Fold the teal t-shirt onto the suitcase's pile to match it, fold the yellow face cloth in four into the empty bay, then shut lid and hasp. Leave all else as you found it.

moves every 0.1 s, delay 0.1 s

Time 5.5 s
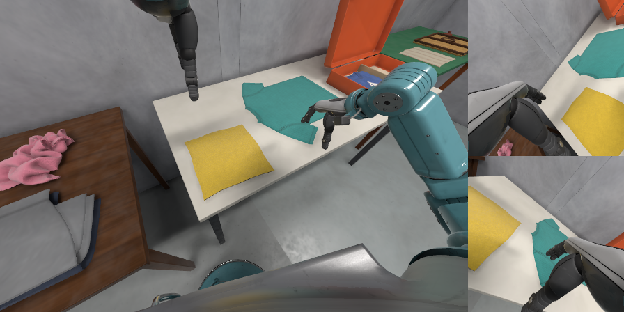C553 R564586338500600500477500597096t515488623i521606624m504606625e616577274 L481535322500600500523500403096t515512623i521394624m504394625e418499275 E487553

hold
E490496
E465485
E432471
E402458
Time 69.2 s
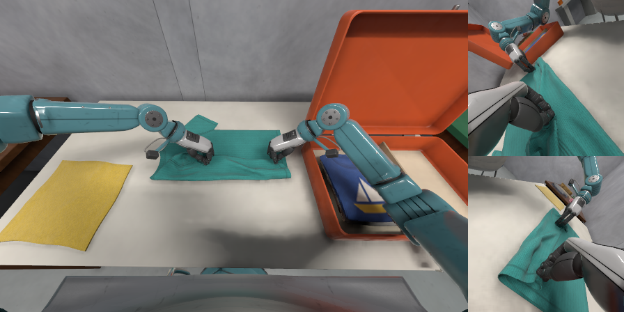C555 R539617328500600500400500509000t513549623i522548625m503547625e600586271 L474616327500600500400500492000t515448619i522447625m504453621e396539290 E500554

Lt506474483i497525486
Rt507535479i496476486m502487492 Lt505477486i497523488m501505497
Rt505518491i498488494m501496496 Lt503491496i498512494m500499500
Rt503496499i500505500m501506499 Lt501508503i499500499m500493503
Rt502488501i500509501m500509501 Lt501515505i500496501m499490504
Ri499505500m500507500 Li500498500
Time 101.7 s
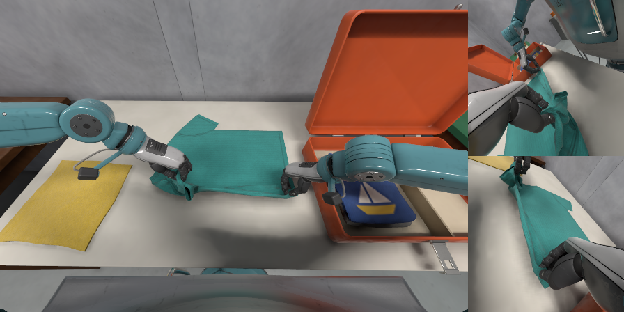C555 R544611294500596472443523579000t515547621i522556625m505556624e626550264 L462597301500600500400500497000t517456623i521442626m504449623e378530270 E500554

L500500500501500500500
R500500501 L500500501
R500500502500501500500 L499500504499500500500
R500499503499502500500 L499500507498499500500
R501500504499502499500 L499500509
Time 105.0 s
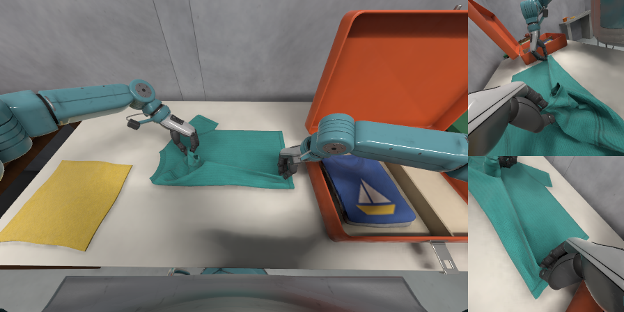C555 R544615311499593462475536590000t515547621i522556625m505556624e617552277 L460612334500595470400497492000t517456623i521442626m504449623e401543293 E500554

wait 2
R500502500 L500503501
R500504500 L500506501
R500504501 L500507502
R500503501t505528484i497474487 L499506502499500500500t504465478i498529485
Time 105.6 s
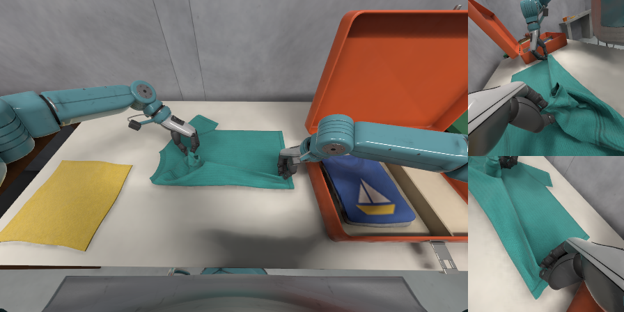C555 R544616311499593462475536590000t515547621i522556625m505556624e617553277 L460613334500595470400497492000t517456623i521442626m504449623e401544293 E500554

R500502501t504522489i498478490m499491496 Lt502473486i498523490m501506497
R500501501t504518491i498481491m499492496 L500502500t500493496i499510496m500499500
R500500502t503512495i498485494m500494497 Lt498507501i499500499m500493502
R500500502t502499500i499494497m501499499 Lt497508502i499500500
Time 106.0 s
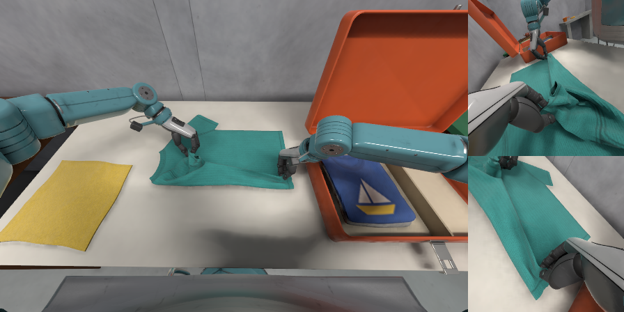C555 R544616311499593462475536590000t514547621i521557626m504556625e617553277 L460615335500595469400497492000t518456623i522442626m504448623e402545293 E500554

R500500502t501487503i499503500m500504501 L500500501t497513502i499496500m500490502
R500500502i499502500m500503501 Lt498508501m500496501
R499500503t501483503i500507500m500507501 Lt500507500i500494500m500494500
R499499503t500493501i500503500m500503500 Lt500501500i500498500m500499500
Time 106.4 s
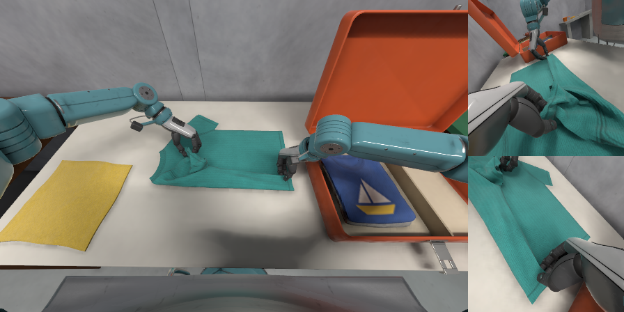C555 R544617312499593462475536590005t515538624i521558625m504559625e617553277 L460615335500595469400497492014t515468625i521440625m504439626e402545293 E500554

R499499503t500493500i500506500m500506500 Lt501505500i501495500m500495500
R499499503t500499500i500502500m500502500 Lt500502500i500498500m500498500
R499499503t500495500i500506500m500506500 Lt500506500i500494500m500494500
R499499503t500499500i500502500m500502500 L500500501t500501500i500498500m500498500
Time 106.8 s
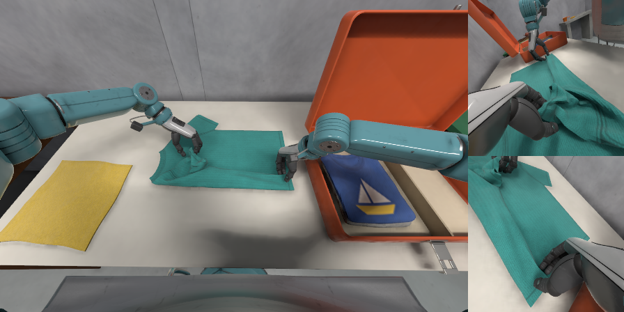C555 R543616313499593462475536590021t515529624i521564625m504564626e616553278 L460615335500595469400497492023t515472625i521435625m504435625e402545293 E500554

R499500503t500494500i500506500m500506500 Lt500506500i500494500m500494500
R499500504t500498500i500502500m500502500 Lt500502500i500499500m500499500
R499498504502500500500t500495500i500505500m500505500 L500499501502499500500t500506500i500494500m500494500e498495500
R499496504503500500500t500498500i500502500m500502500 L500498503503498501500t500502500i500499500m500499500
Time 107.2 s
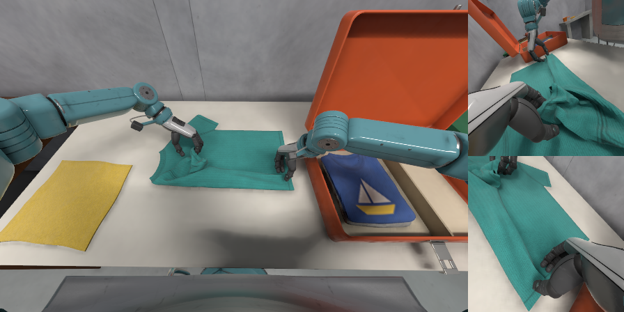C555 R543616315499593462475536590030t515524625i521569625m504569626e615553279 L460615335500595469400497492032t515476625i521430625m504430625e402545293 E500554

R500493503504500500500t500496500i500503500m500503500 L500496506504497501500t500505500i500496500m500495500
R500491504505500500500t500498500 L500495509504496501500t500502500i500499500m500499500
R499489505506500500500t500497500i500502500m500502500 L500493511505496501500t500503500i500497500m500497500
R499488506506500500500 L500492511505496501500
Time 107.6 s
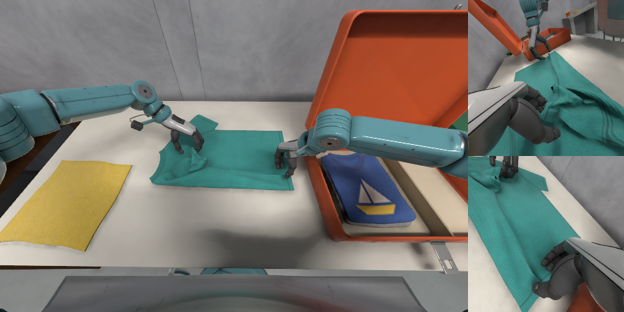C555 R543613316499595468475531592036t515521624i521572625m504572626e616552278 L460613338500597474401496488039t515480625i521426626m504426626e401543293 E500554

R499488506507500500500t500499500i500501500 L500491510505494501500i500498500
R499488505507501500500 L499491509506492501500
R499488505507501500500 L499490508506491501500
R499488506507502500500e501493501 L499489507506491501500
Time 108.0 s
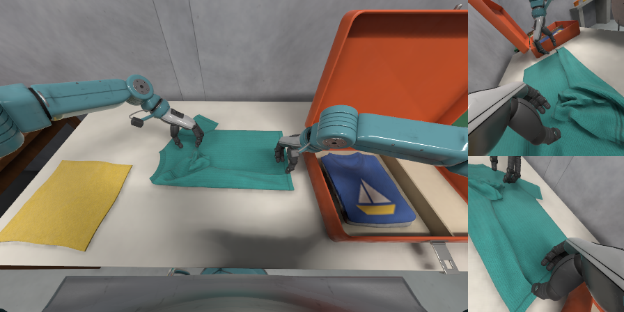C555 R542608319499597477475522594039t515520624i521574625m504574626e616551278 L460610342500598482402496479043t514482625i521424626m504424626e399540292 E500554

R499488506507502500500 L500488507506490501500
R499488506507501499500 L500487507506490500500e492485494
R499488506508501499500 L499485506506490500500e493482494
R499487506508502500500 L499484506506490501500
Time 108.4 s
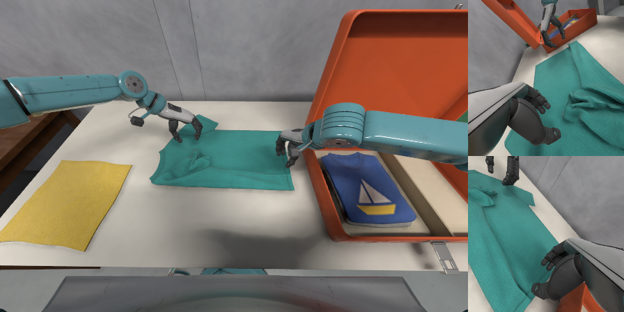C555 R542603322499599487477512597039t515520624i521574625m504574626e617548278 L459605346501600491406497465043t514482625i521424626m504424626e396534290 E500554

R499487507507502500500 L499483505506490501500
R499488507506501500500 L499485505505491501500
R499492504504500500500 L500490503503495501500
R500497501502500500500
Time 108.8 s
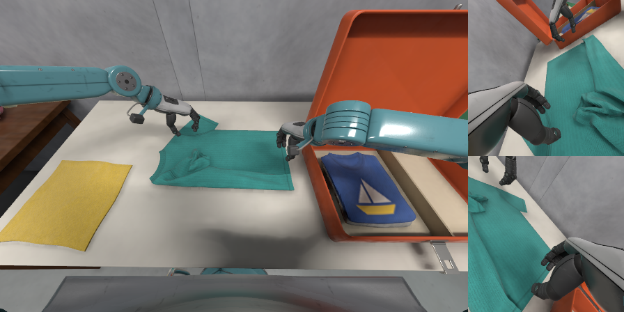C555 R541598325499600498480502598039t515520624i521574625m504574626e617547279 L459598348500600499412500452043t514482625i521424626m504424626e394527287 E500554

hold
L500501500500500500500
hold
L500500500
R500501504500501500500 L500500504500497500500
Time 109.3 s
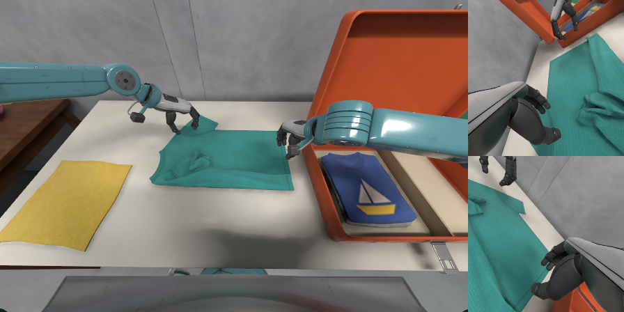C555 R541597326499600500480500598039t515520624i521574625m504574626e617547278 L459597349500600500413500451043t514482625i521424626m504424626e394526287 E500554

R500501508500502500500 L499500508500495500500i500501500
R499501511500503500500 L499500511500493500500
R499501513500503500500t500501500i500499500m500499500 L500500513500491500500t501499500m500501500
R500501514500504500500 L500501515500489500500
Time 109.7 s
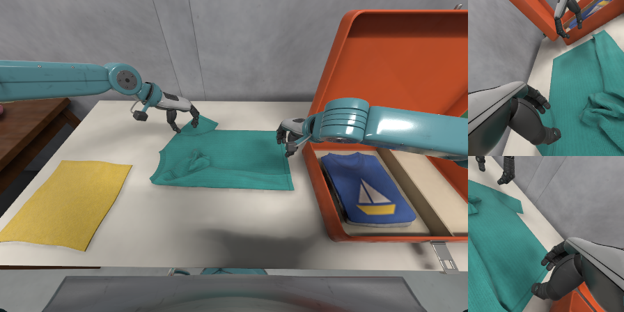C555 R541597328499600500482500598039t515520624i521574625m504574626e616548280 L459597351500600500416500445043t514482625i521425626m504424626e395525288 E500554

R500502516500504500500 L500501516500488500500i500501500
R500503517500504500500t500501500 L499501518501488500500t500499500m500501500
R500504518500505500500m500499500 L499502519501487500500e510500507
R500505518500505500500t500501500i500499500 L500502519500486500500t500495499i500503499m500502499e510503507
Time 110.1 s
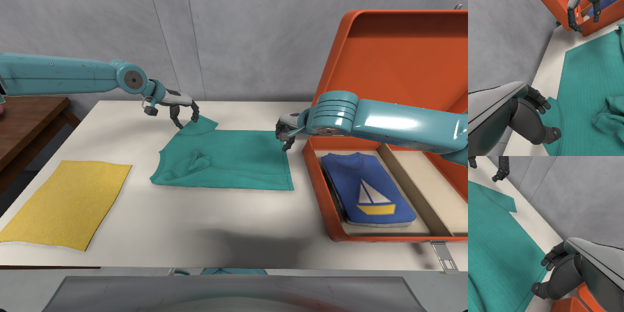C555 R541598335499600499488500599037t515521624i521573625m504573626e613548282 L459598358500600500427500432041t515481625i521425626m504425626e399523290 E500554

R500505519501505500500i500499500 L500503520500486500500t500498500i500502500m500502500e512503508
R500506519501505500500t500505499i500497499m500498499 L500503521501485500500t500495499i500504499m500502499e513502508
R501506519500506500500t500501500i499500500m500499500 L500504521501485500500t500499500i500501500m500501500e514502508
R501506519500506500500t500504500i500498500m500498500 L500504520500485500500t500497500i500502500m500501500e516502509
